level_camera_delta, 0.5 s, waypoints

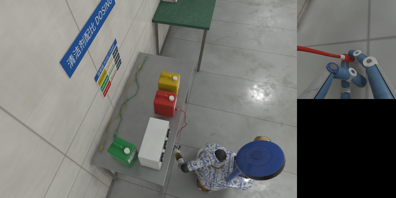R 118 2506 859, -21 57 79, 53 75 -40, 23, tips 0 29 102, 15 5 151, -14 4 150. Base. Camera 2559, -6 85 53, 100 8 0

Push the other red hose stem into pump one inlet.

R498357428469526548485t500500499i484497494m516499494 B500500500
